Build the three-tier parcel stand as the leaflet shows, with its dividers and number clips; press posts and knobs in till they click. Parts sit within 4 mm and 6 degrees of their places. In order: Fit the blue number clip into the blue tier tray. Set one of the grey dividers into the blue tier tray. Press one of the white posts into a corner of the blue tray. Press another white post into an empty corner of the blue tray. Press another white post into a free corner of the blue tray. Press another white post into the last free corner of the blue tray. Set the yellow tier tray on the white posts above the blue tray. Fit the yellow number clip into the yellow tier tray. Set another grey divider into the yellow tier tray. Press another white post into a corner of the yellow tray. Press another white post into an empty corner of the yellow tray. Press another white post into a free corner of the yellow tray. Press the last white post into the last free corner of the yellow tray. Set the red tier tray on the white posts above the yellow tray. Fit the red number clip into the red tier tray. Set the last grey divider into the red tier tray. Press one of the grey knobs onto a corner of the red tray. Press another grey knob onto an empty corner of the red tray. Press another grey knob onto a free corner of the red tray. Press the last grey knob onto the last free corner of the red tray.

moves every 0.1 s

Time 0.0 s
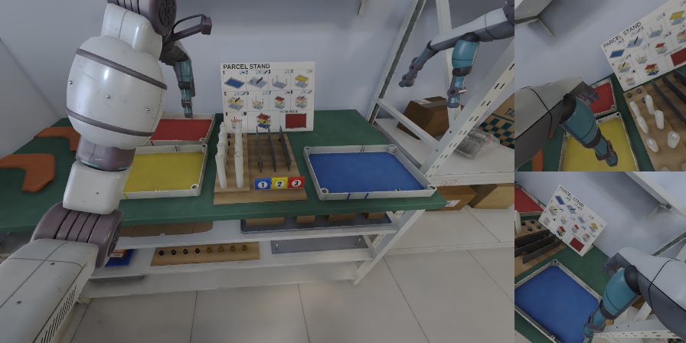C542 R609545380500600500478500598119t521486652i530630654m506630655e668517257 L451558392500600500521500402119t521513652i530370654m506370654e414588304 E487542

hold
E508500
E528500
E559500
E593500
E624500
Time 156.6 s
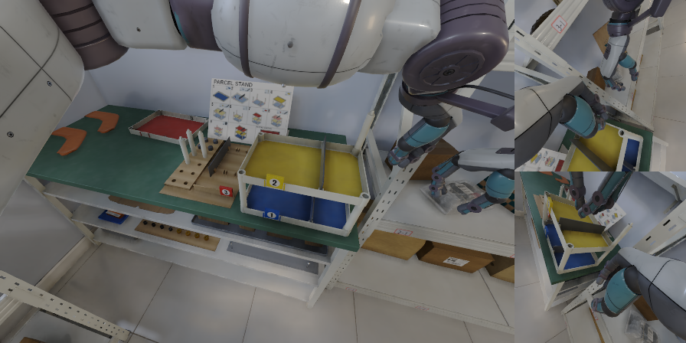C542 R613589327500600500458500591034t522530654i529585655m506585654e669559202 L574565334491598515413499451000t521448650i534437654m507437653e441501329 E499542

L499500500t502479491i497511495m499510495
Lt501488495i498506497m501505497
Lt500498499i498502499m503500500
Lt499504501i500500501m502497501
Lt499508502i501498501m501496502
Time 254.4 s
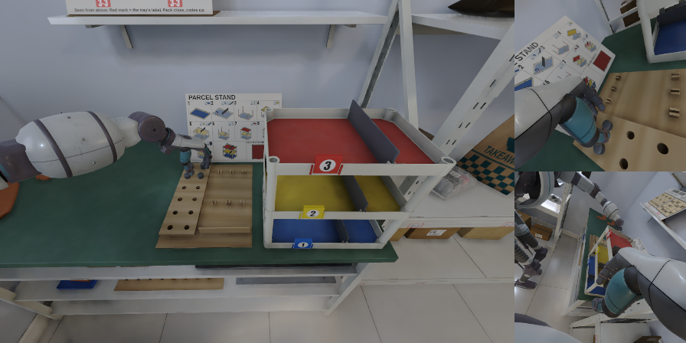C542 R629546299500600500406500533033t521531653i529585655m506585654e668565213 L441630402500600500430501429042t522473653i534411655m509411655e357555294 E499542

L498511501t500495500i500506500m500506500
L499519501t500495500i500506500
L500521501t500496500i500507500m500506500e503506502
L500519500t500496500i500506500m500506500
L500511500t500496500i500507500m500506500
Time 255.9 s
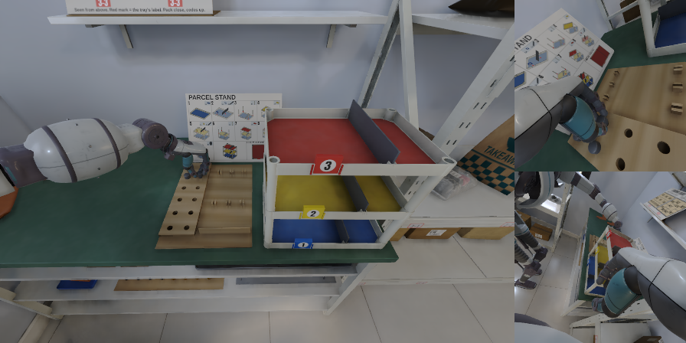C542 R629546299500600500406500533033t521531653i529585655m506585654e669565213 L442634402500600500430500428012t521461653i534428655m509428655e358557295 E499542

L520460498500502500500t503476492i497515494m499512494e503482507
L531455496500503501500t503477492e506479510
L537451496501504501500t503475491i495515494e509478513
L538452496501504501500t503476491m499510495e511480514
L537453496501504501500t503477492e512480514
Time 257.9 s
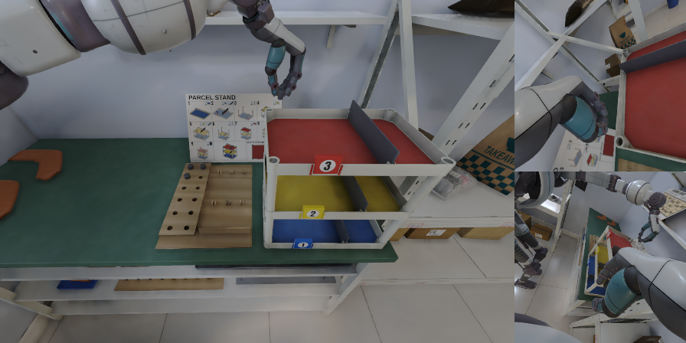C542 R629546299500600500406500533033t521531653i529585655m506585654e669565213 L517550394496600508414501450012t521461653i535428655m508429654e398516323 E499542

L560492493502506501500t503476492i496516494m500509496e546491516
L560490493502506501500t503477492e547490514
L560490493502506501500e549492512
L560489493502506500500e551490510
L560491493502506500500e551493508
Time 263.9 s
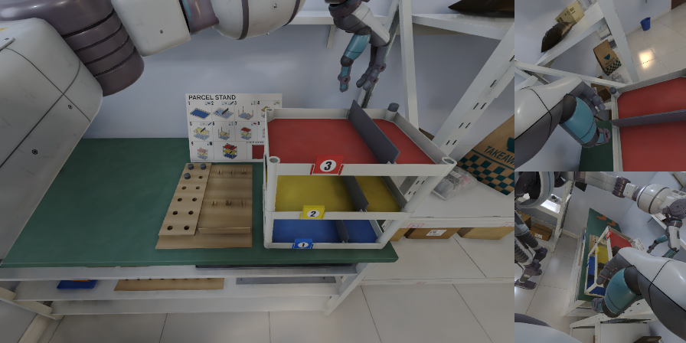C542 R629546299500600500406500533033t521531653i529585655m506585654e669566213 L565545389500600501406501466043t522474653i534411655m509411655e441511331 E499542

L440505505499494500500e445502495
L439508505499494501500e447503493
L440509506499495501500e449505491
L441509506499495500500e451507489
L441509506499495500500e452507487
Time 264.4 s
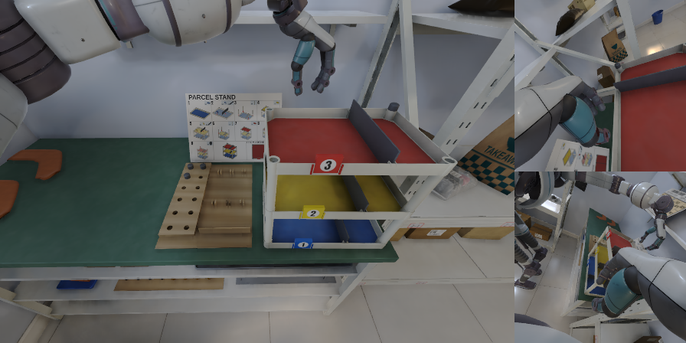C542 R629546299500600500406500533033t521531653i529585655m506585654e668565213 L532549392501600500410501456043t522474653i534410655m509411655e413513327 E499542

L441509505500495501500e453508485
L441509505500495501500e455505483
L441513505499494500500
L442516506499494500500
L447524505499495500500e463515483
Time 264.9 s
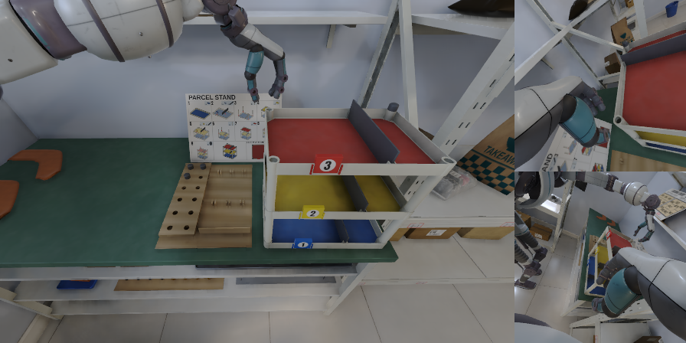C542 R629546299500600500406500533033t521531653i529585655m506585654e668565213 L503555395501600500415501448043t522474653i534410655m509411655e390518319 E499542

L452533505500496501500e466517483
L456539504500496501500e470518484
L458543504500496501500e472520484
L459542504500496500500e473519483
L458545504499496500500
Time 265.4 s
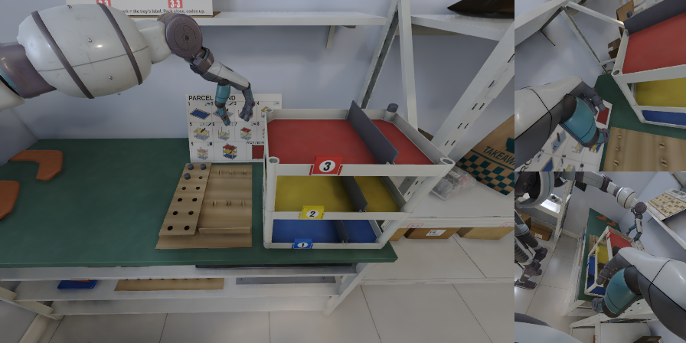C542 R629547300500600500406500533033t521531653i529585655m506585654e668566213 L481576397500600500419500442043t522474653i534410655m509411655e374527311 E499542

L458544504500496500500
L458543504500496500500
L458543504500496500500e479519483
L458543504500496500500e481517483
L459543504500497500500e482517483
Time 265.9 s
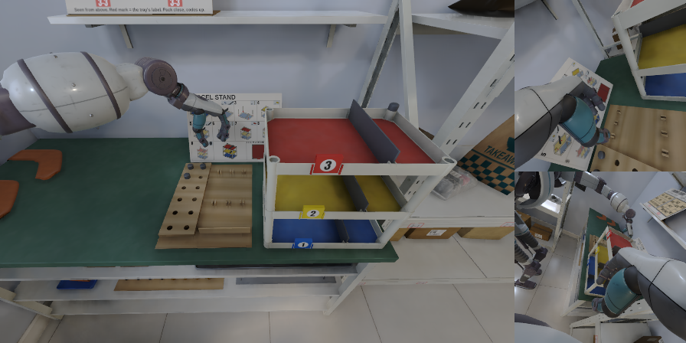C542 R629546299500600500406500533033t521531653i529585655m506585654e668565213 L462595399500600500422500437043t522474653i534410655m509411655e363538302 E499542

L459542504500497500500e483517482
L458544504500496501500
L458542504500496501500
L459543503500496500500
L459542504500496500500
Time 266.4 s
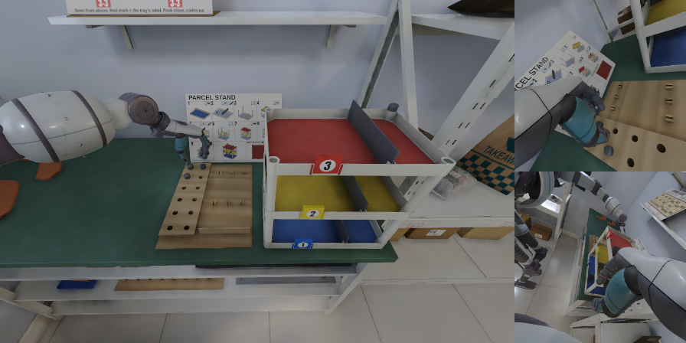C542 R629546299500600500406500533033t521531653i529585655m506585654e668566213 L439618401500600500427500432043t522474653i534410655m509411655e356547294 E499542

L464537504500497500500e492512489
L471531503500497500500
L479521502
L486514501
L494506501
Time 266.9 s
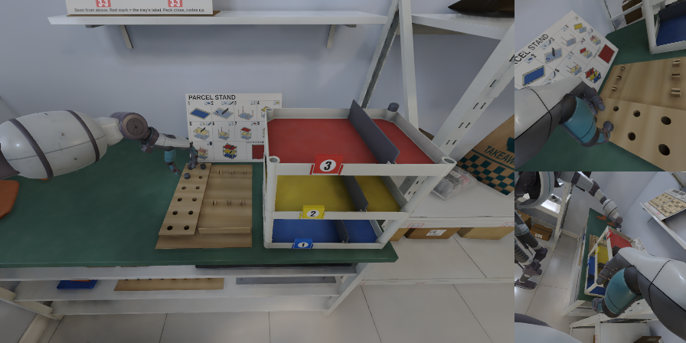C542 R629546299500600500406500533033t521531653i529585655m506585654e668565213 L427630403500600500429500429043t522474653i534410655m509411655e353552290 E499542

L498503500500499501500
hold
hold
hold
L500505499t500498500i500502500m500502500
L499511498501499499500t500495500i500506500m500505500
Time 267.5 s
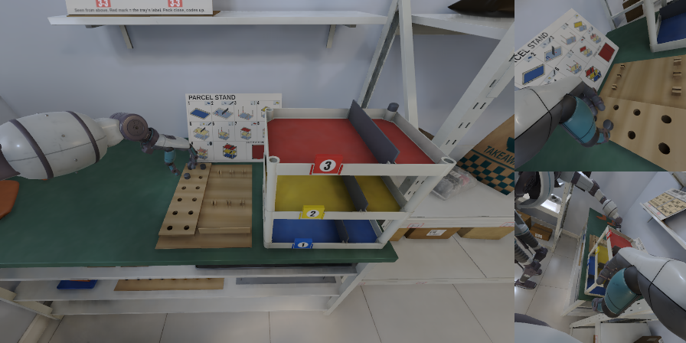C542 R629546299500600500406500533033t521531653i529585655m506585654e668565213 L427631403500600500430500429042t522473653i534411655m509411655e353553290 E499542

L499518498m500505500
L499520499t499495500i500506500m500505500
L500517501t499496500i500506500m500505500
L500512501t500496500i500506500m500505500
L500505501t500496500i500506500m500505500
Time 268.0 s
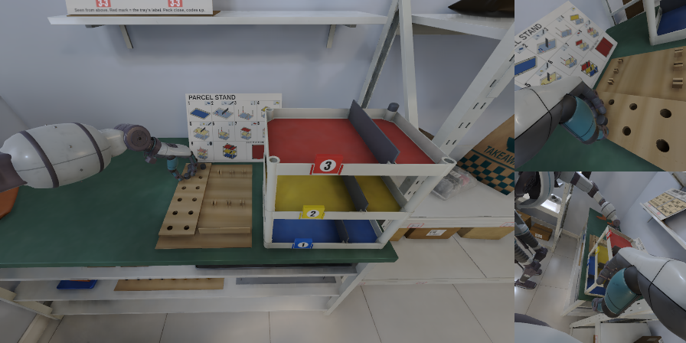C542 R629546299500600500406500533033t521531653i529585655m506585654e668565213 L427639402501600500431501428026t521466653i534421655m509419655e353557289 E499542

Lt500496500i500506500m500505500
Lt500495500i500506500m500505500
Lt500495500i500502500m500505500
L500502500t500494500m500505500
L500501500t501493498i499506498m500503498
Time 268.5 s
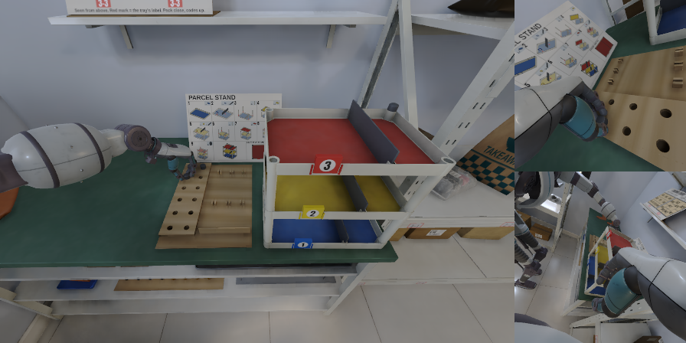C542 R629546299500600500406500533033t521531653i529585655m506585654e668565213 L427639402500600500431501428016t521462654i534426655m509426655e353557290 E499542

L500498500t502480494i498512496m499508496e500495501
L500492499t503469488i497518494m499514493
L503480498i497516494m499513494
L509471496i496517494m499514494
L521462491500500501500t504474491i496516494m499513494
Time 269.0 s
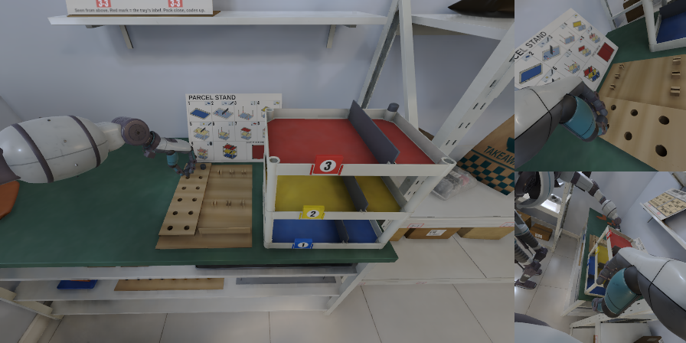C542 R629546299500600500406500533033t521531653i529585655m506585654e669566213 L429631401500600501431501428012t521459653i535427655m508427654e352554289 E499542

L531458487t503477492i496515495m499512495e499479502
L538456484501500501500e500478503
L539455484t504473490i496517494m500513494e502479505
L538455483500501501500t504470488i497519492m500514493e503481505
L538455483500501501500t505467486i496520491m500516492e505481507
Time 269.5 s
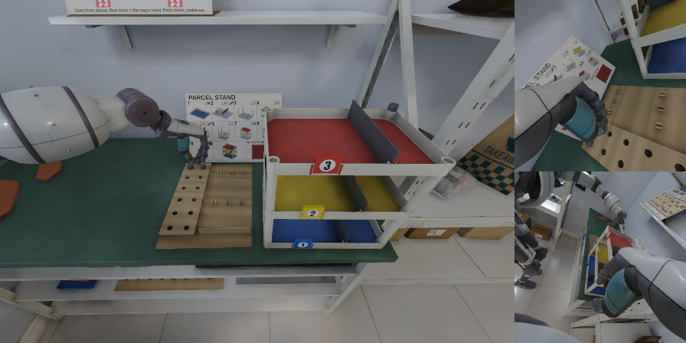C542 R629546299500600500406500533033t521531653i529585655m506585654e668566213 L447609393498600502430500428012t521460653i535428655m509427654e352543291 E499542

L538455483i496520492m499516492e507481509
L539456483500500501500e508481510
L539455483t505467487e510479511
L539455483501501501500e513478513
L539455483e513479513
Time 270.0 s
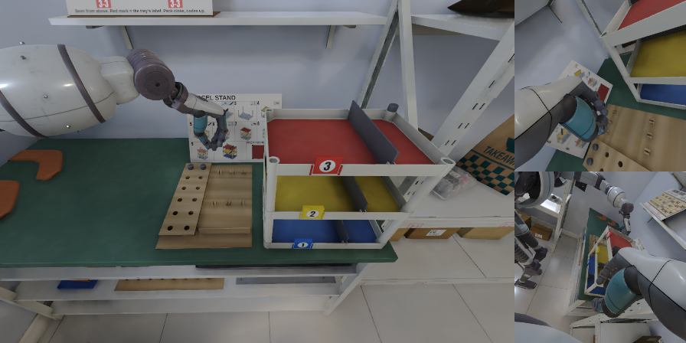C542 R629547300500600500406500533033t521531653i529585655m506585654e668566213 L465589385497600503430500428011t521459653i536428655m509428654e357533296 E499542

L538456483e515478514
L538456484500500500500e518475515
L539454484501500501500t505470488i494519492m499513493
L539456483t504476492i495516494m500510495
L539455483m500511495
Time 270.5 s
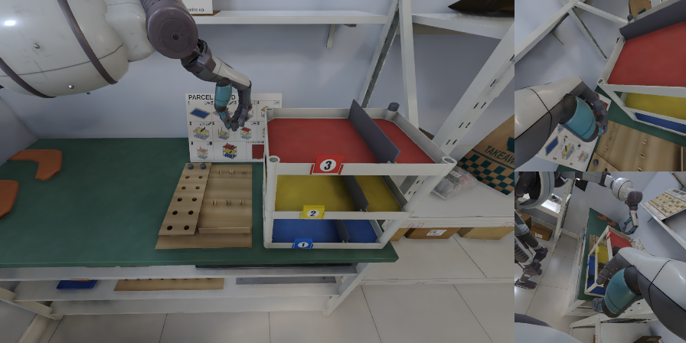C542 R629546299500600500406500533033t521531653i529585655m506585654e668565213 L484566377496600505430500429011t521459653i535427655m508428654e366521303 E499542

L540458482e525474515
L542462482501501501500t503477492i496516494m500510496e527472515
L547472479e531475517
L553480478501501501500e535478519
L555490476501500501500e540480520
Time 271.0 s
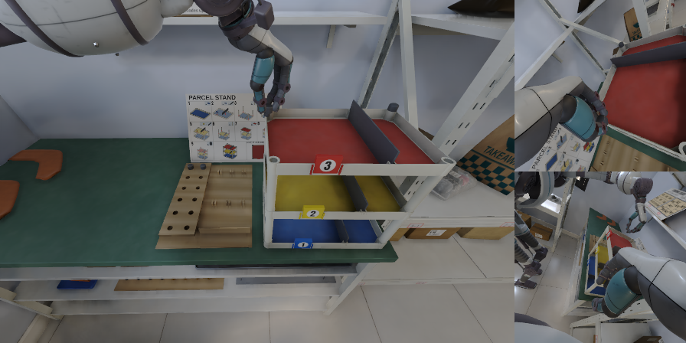C542 R629546299500600500406500533033t521531653i529585655m506585654e669565213 L506550367495600506429500429012t521460653i535427655m509428654e381509311 E499542

L556492477502500501500e542480519
L556494476e544481518
L556494475501501501500t504473491i495518493m499511495e549483518
L556494475501501501500t504477492i496516494m499510495e551483516
L556494476501500501500e551482513
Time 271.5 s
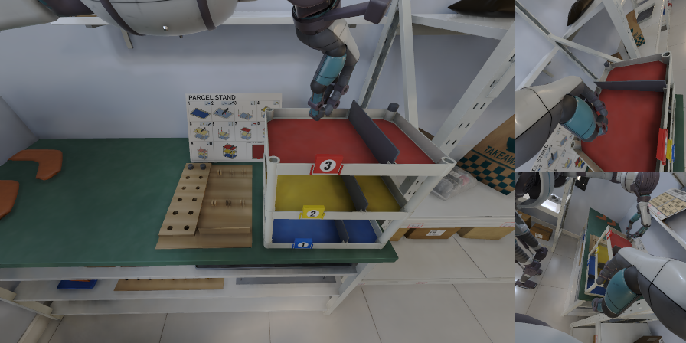C542 R629546299500600500406500533033t521531653i529585655m506585654e669565213 L536546353492599508429500430012t521460653i535427655m508428654e404499320 E499542

L557494476502500501500e553480510
L557494475e555482508
L556494475e556485506
L555495476501501501500e556487504
L555500477e557489502
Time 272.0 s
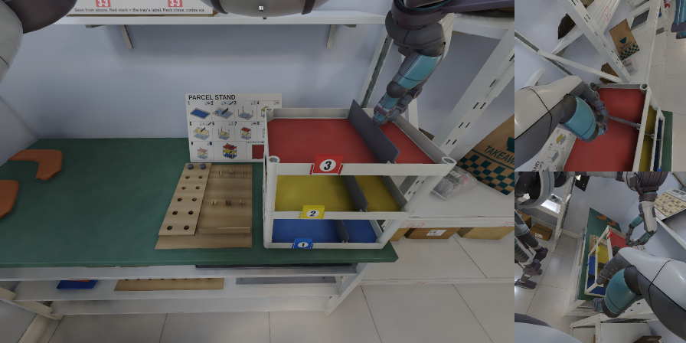C542 R629546299500600500406500533033t521531653i529585655m506585654e668565213 L562543342490599510429500430011t521460653i535428655m508428654e432490324 E499542

L555506476502501501500
L554514476t504475491i495517493
L552516477502500500500t504472489i495519492m500512494e555500498
L546516481501500500500t505468488i495521492m500513494e549500496
L538513484t505467487i495522491m499514493
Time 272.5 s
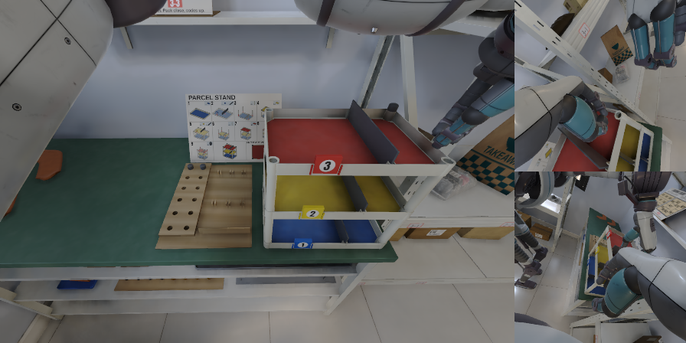C542 R629547299500600500406500533033t521531653i529585655m506585654e668565213 L590549330488599512428500430011t521459653i536428655m509428654e460489323 E499542

L526510488501500500500m499514493
L517507492
L508503497t505472490i495519492m500512495
hold
Lt504477492i495517493m500509496
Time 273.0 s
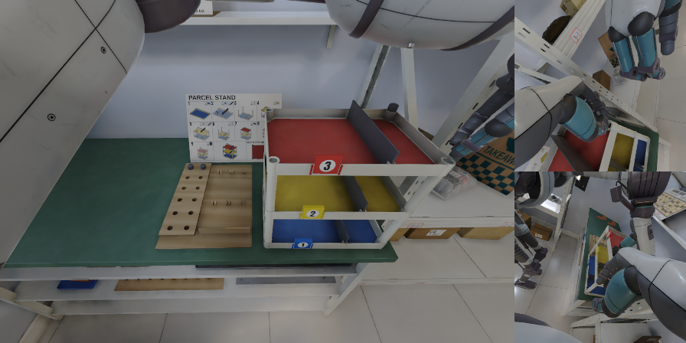C542 R629547299500600500406500533033t521531653i529585655m506585654e668566213 L596552327488598513428500430011t522460653i536428655m509428654e469490322 E499542

hold
hold
L500500499
hold
hold
hold
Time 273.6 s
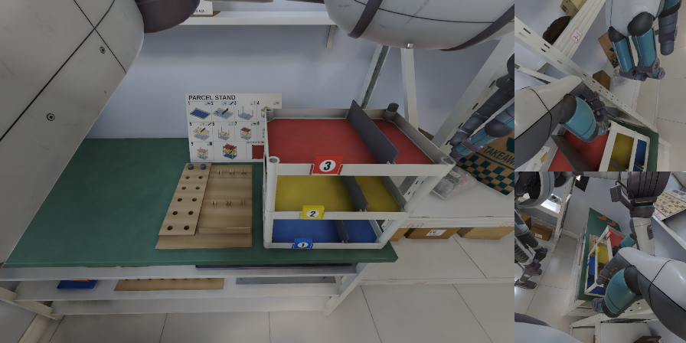C542 R629547299500600500406500533033t521531653i529585655m506585654e668566213 L596552327488598513428501430012t522460653i535427655m509428654e469490322 E499542

L499504501
L498509502499500501500
L498511502
L499508501
L501504498
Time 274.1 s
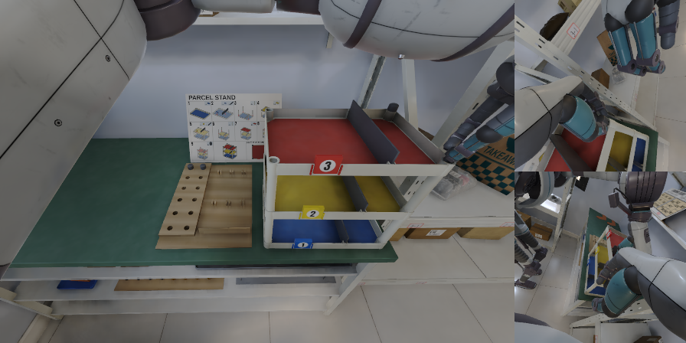C542 R629547299500600500406500533033t521531653i529585655m506585654e668566213 L595555328487598512428499430012t522460653i535427655m509428654e469492322 E499542

L502503497500500499500t503475491i496518492
L500505500497500496500t504472490i495520492m500511495
L497505504494500494500t503477492i495518493m500509496e485510507
L496504504494500495500t504473491i495519493m500511495e487509506
L498501502t504474491m500510495e494505503
